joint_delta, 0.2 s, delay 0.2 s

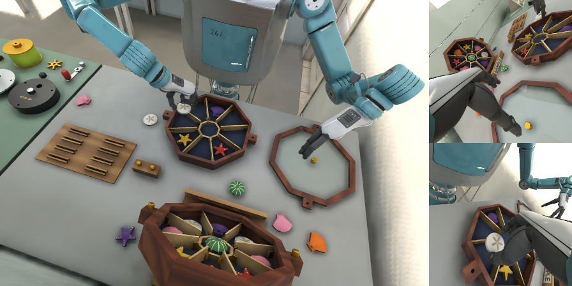R joints 100 38 -98 104 118 -58 -57, 425 -75 83, 0 0 -100, -37 93 0, 30, tips 15 16 124, 15 76 125, 6 44 64. L joints 37 40 10 108 69 -105 -26, 480 354 132, 0 0 -100, -71 71 0, 96, tips 15 12 123, 21 -106 124, 4 -106 125. Torso joints 248. Base. Camera 886 115 629, -54 -8 -84, -26 96 7

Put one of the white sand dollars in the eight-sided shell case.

R488287515397510474474484t500506499i501494499m500500500 L502500500500501499500500
